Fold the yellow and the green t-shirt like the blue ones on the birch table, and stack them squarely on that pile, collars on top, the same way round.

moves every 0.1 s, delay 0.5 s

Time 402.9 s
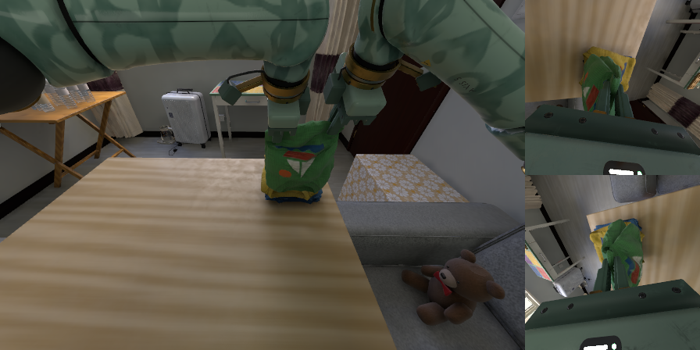C539 R539541340500588548501548412008e597529291 L508546340499588548499452588010e441502290 E500539

hold
hold
hold
hold
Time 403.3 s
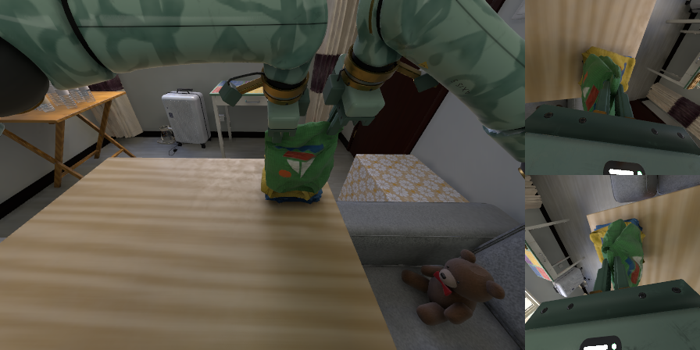C539 R539542341500588548501548412008e597529291 L508547341499588548499452588010e441503290 E500539

hold
hold
R499502500 L499501500
R499505501 L499504501
R498507502 L498506502
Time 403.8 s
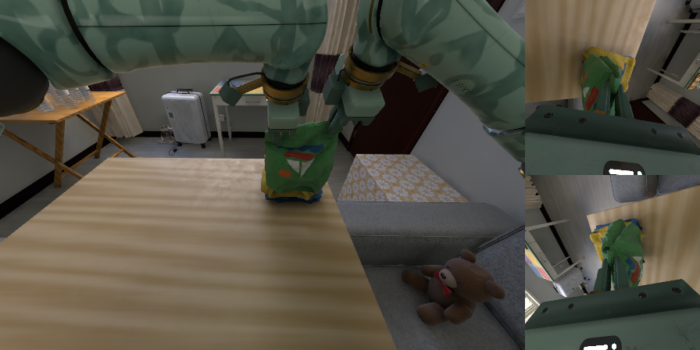C539 R539542341500588548501548412008e597529291 L508547341499588548499452588010e441503290 E500539

R498508503 L498507503
R498509504 L499508503
R499510506 L499509504
R500511508 L499510506
R500511509 L499510508
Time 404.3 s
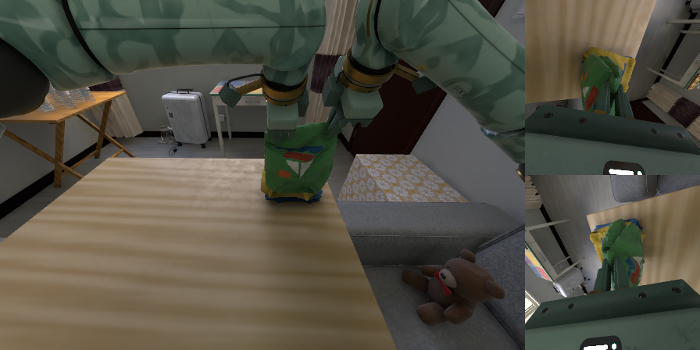C539 R539543341500587548501548413008e597530291 L508548341499588548499452588010e441503290 E500539

R499511511 L500510510
R499510513 L500510511
R500511514 L500511512
R500512515 L500511513
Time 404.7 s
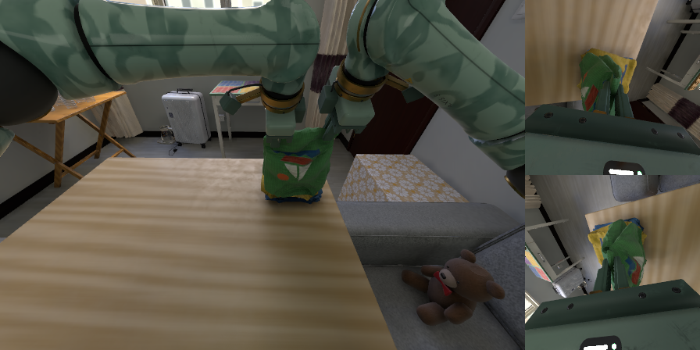C539 R538547343500588548501548412008e596533292 L508551342500588548499452588010e440505291 E500539

R500513515 L500511513
R499513514 L499511513
R499512514e491516503 L499511513
R500513514500500500500 L500511512
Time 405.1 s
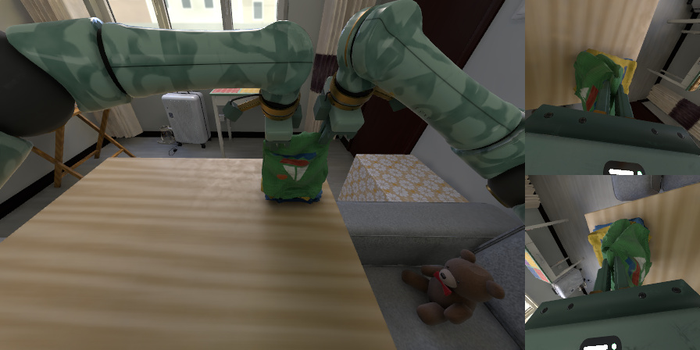C539 R538552348500588548501548412008e594538293 L508556347500588548499452588010e441509293 E500539

R500513513 L501511512
R500512512 L500510511
R500511512 L500510510
R500510512 L500509510
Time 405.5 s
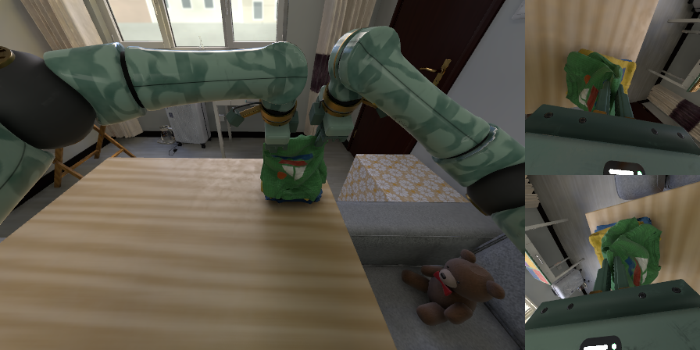C539 R538557355500588548501548412008e591544295 L507561352499588548499452588010e442514295 E500539

R500509510 L500509509
R500508509 L500507508
R500507507 L500506507
R500507506 L500505506
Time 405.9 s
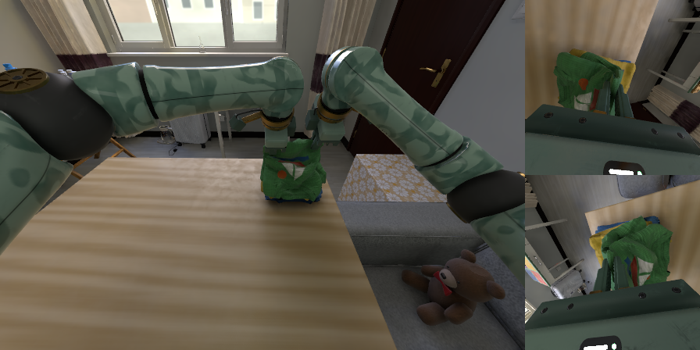C539 R538563360500588548501548412008e588549296 L507566358499588548499452588010e444518296 E500539

R500505506 L500504505
R499503504 L500503503
R500501502
L500500500
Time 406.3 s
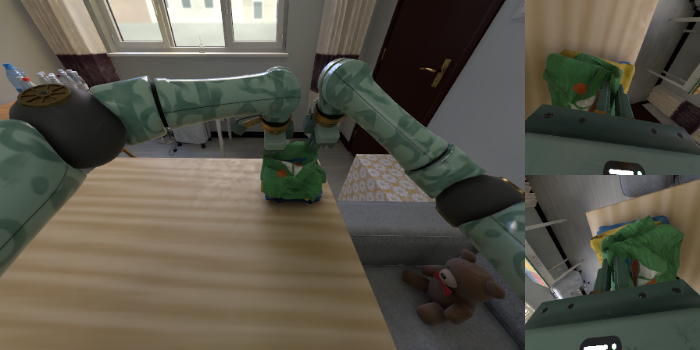C539 R538567365500588548501548412008e585552296 L507570362500588548499452588010e446522297 E500539

hold
hold
hold
R500500501 L500500501
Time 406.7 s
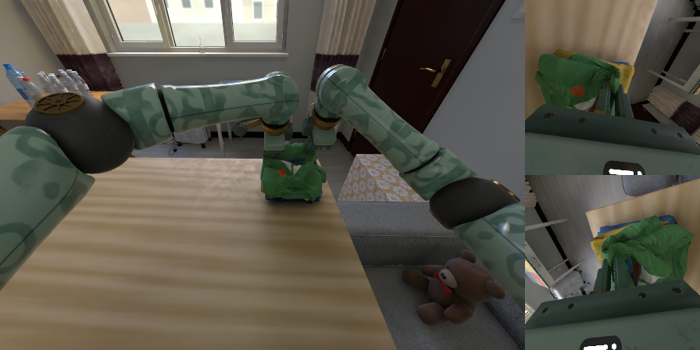C539 R538570368500588548501548412008e584553296 L507572364500588548499452588010e448524298 E500539

R500502503 L500501502
R499504505 L500503504
R500505507 L500504506
R500506508 L500505508
R500507510 L500506509
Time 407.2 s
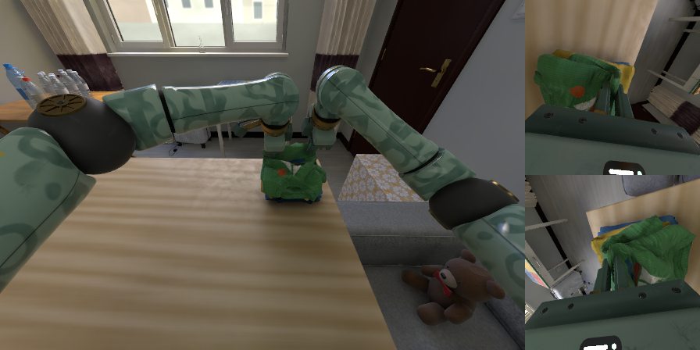C539 R538570368500588548501548412008e584553296 L507572364500588548499452588010e448524298 E500539

R499509511 L500508510
R499510512 L500508510
R500511512 L499508511
R500510512500500501500 L500509511
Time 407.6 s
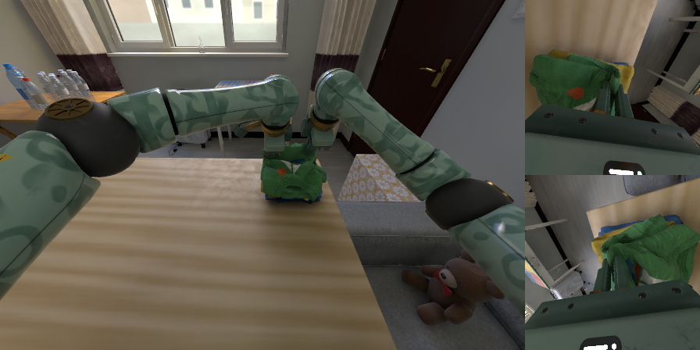C539 R538571370500588548501548412008e583554297 L508574366500588548499452588010e449525298 E500539

R500511512 L500509511
R500510511 L500509510
R499510510 L500508509
R500509509 L499507509
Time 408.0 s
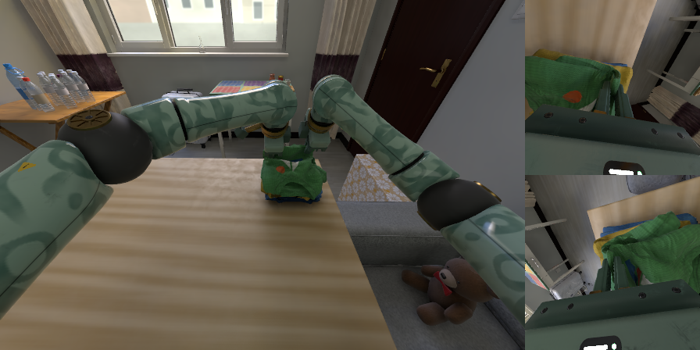C539 R538576376500588548501548412008e579555297 L507577371500588548499452588010e453530298 E500539

R500508508 L500507507
R500507507 L500506506
R500505505 L500504504
R500503503 L499503503
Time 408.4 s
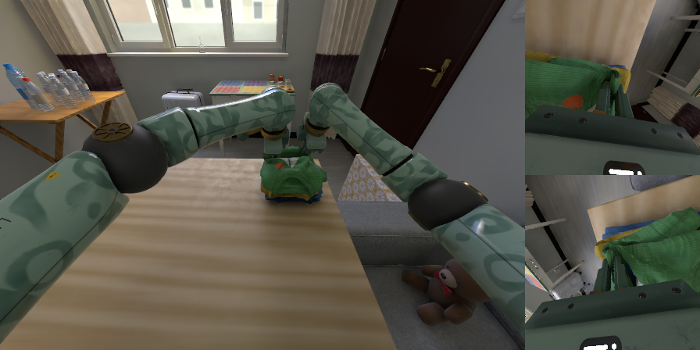C539 R538580380499588548501548412008e576556298 L507581375500588548499452588010e457533298 E500539

R499502501
hold
hold
L500499500
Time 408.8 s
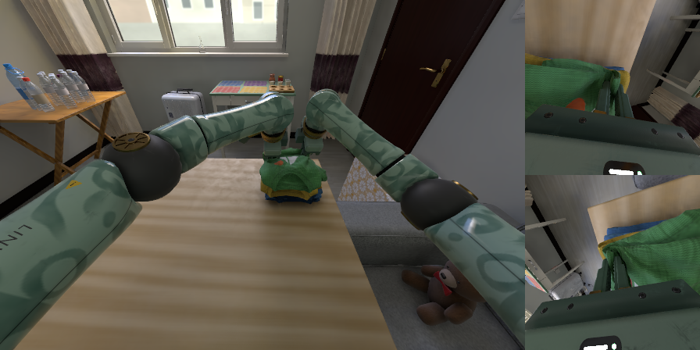C539 R538584385499588548501548412008e573556298 L507584379500588548499452588010e462536297 E500539

hold
hold
hold
hold
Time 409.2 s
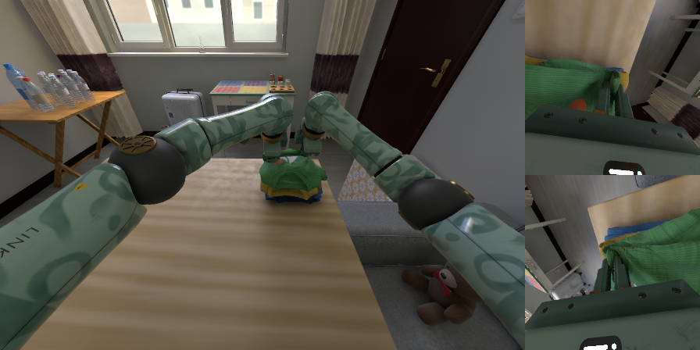C539 R538585385499588548501548412008e572556298 L507585380500588548499452588010e462536297 E500539

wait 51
R500499500500500500524 L500500500500500501522
hold
hold
hold
L500499499
hold
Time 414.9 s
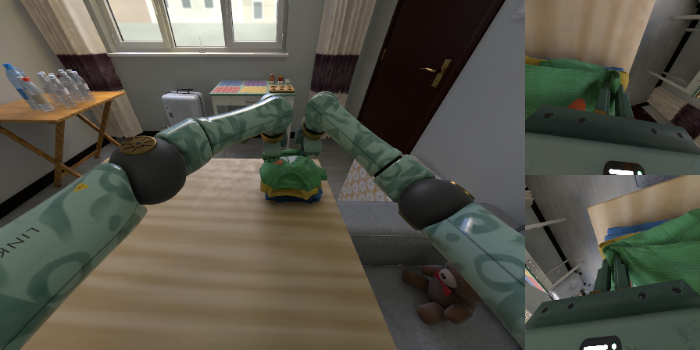C539 R538585385499588548501548412008e572556298 L507585380500588548499452588010e462536297 E500539

hold
R500499501501500500500 L500499501501500500500
R500499503502500500500 L500499504502500500500
R500499505503500500500 L500498506503500500500
R500498505503500500500 L500498507503500500500
R500497506504500500500 L500497507504500500500
R500496507505500500500 L500497508504500500500
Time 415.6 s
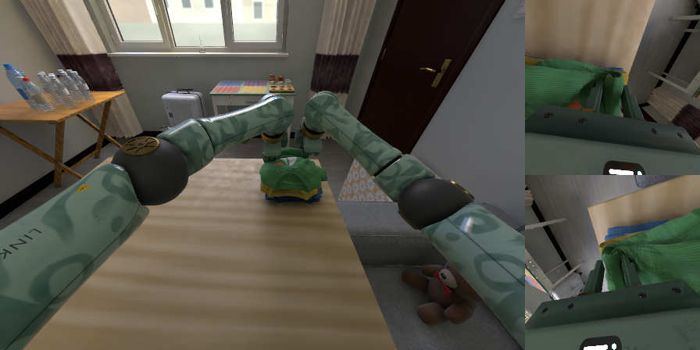C539 R538585385499588548501548412031e572556298 L507585380499588548499452588032e463536296 E500539

R500496507505500500500 L500496509505500500500
R500495507505500500500 L500495509505500500500
R500494508505500500500 L500494510505500500500
R500493508506500500500 L500494511506500500500
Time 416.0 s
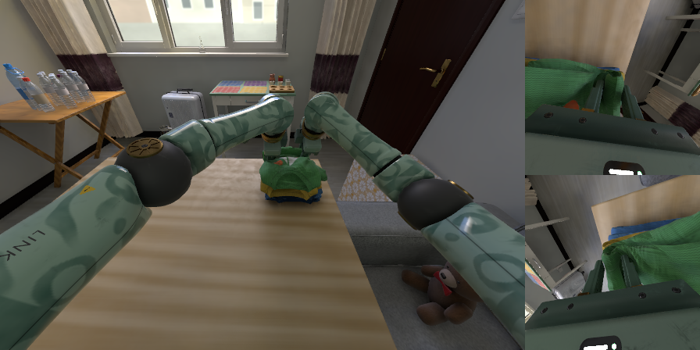C539 R538585387499586551501551414032e572556298 L507585382499586551499449586032e465537296 E500539

R499492507506500500500 L500493511506500500500
R500492505506500500500 L500491510506500500500
R500491502505500500500 L501490506505500500500
R500491500 L500490502
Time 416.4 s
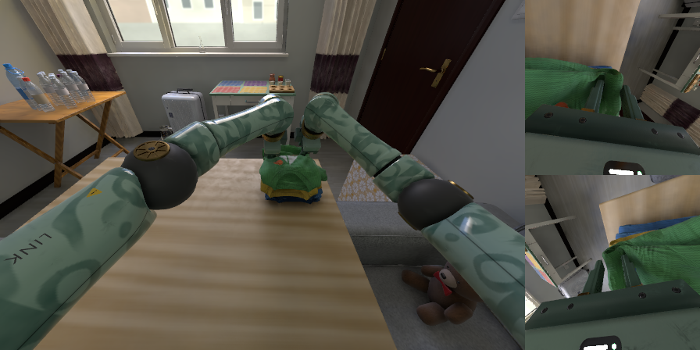C539 R538583390499583556501556417032e572556298 L507584386499583556499444583032e467537295 E500539

R500489499 L499489500502500500500
R500488499501500500500 L499488499
R500488498 L500488498
R500489497 L501489498
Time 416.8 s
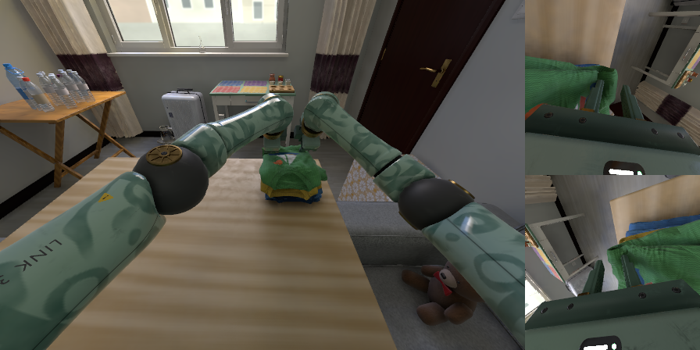C539 R538580393499578563501563422032e573556298 L507581391499578562499438578032e471538294 E500539

R500489496 L500489498501500500500
R500489495501500500500 L500489498
R500489495 L499489498
R500490495 L500490497
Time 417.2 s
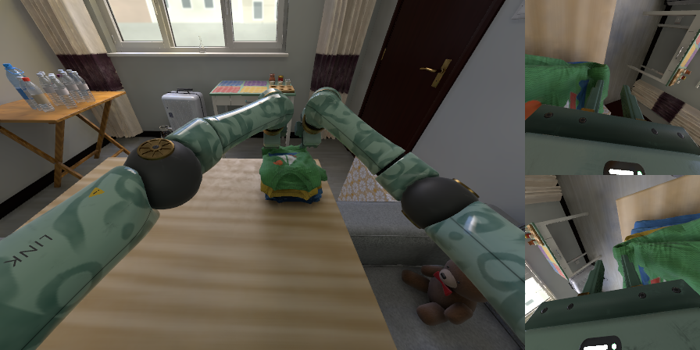C539 R538577393499576565501565424032e574555298 L507577391499576565499435576032e468536295 E500539

R500491495 L500491497
R500493495 L500493497
L500496498e497494499
Le498495499
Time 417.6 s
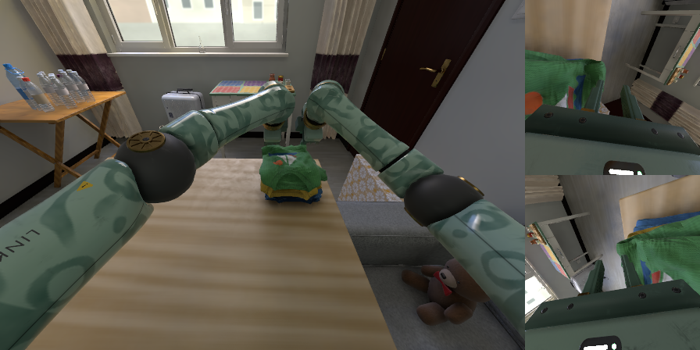C539 R538572392499575566501566425032e575554298 L507572391499575566499434575032e466533295 E500539

hold
hold
R499495497 L500495498
R500492495 L500492496
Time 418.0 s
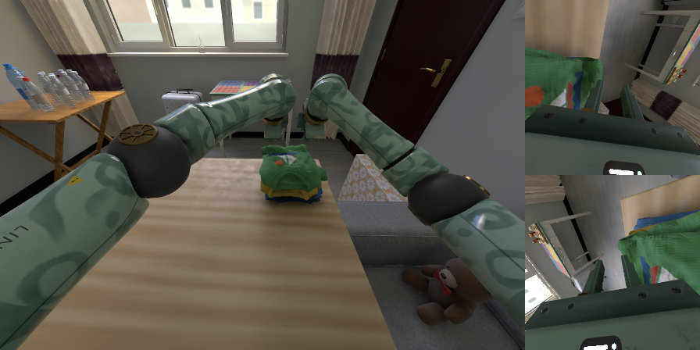C539 R538569390499575566501566425032e576553298 L507569390499575566499434575032e465531295 E500539

R500489494499500500500 L500489493499500500500
R500488493498500500500 L500488492
R500485491498500500500 L500485491498500500500
R500483489498500500500 L500483489498500500500
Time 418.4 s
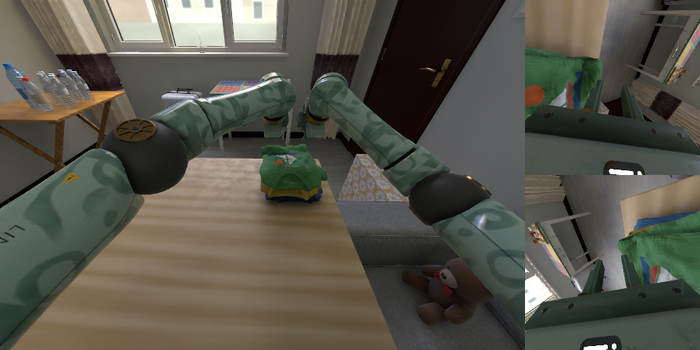C539 R538569390499575566501566425032e576553298 L507569390499575566499434575032e465530295 E500539

R500482487498500500500 L501482486497500500500
R500482485497500500500 L500482485497500500500
R500482484496500499500 L499483484497500499500
R500483483496500499500 L500483483496500500500
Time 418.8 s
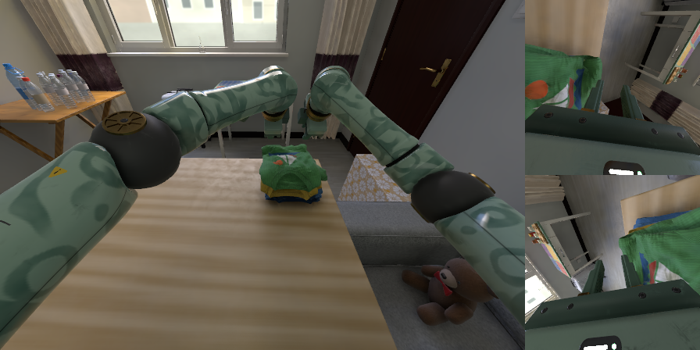C539 R538565388499576565501565424032e576551298 L507565388499576565499435576032e463527295 E500539

R500484481495500500500 L500484482494500500500
R501484481494500500500 L501485481493500500500
R501486480493500500500 L500487480493500500500
R499487480493499500500 L500488480493500500500
